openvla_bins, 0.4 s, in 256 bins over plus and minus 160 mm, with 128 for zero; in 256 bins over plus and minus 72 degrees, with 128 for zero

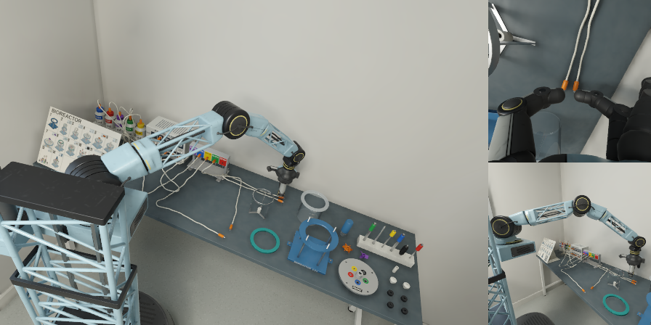R 192 148 1703, -16 72 68, 17 -65 74, 14, tips 0 -20 158, 30 124 157, 0 18 160, -30 124 157. Base. Camera 2015, 17 -76 -62

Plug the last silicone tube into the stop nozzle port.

122 153 149 128 127 129 23 128 128 128 128 128 128 128 128 128 128 128 128 128 128 128
